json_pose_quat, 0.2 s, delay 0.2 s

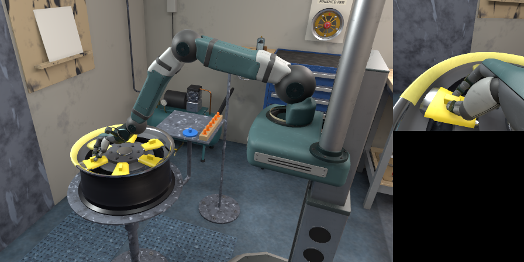R 750 126 58, 31 52 -80, 85 -52 0, 1, tips 15 35 124, 16 58 125, 7 44 64. Base. Camera 1 873 698, 34 -82 -46, -92 -40 2
{"arm": {"position": [0.750, 0.126, 0.058], "rotation": [0.157, -0.827, -0.463, -0.278], "gripper": 0.001, "thumb": [0.015, 0.035, 0.124], "index": [0.016, 0.058, 0.125], "middle": [0.007, 0.044, 0.064]}, "base": [0.000, 0.000, 0.000]}

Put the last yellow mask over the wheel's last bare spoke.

{"arm": {"position": [0.750, 0.125, 0.057], "gripper": 0.008, "thumb": [0.015, 0.029, 0.124], "index": [0.016, 0.064, 0.125]}}
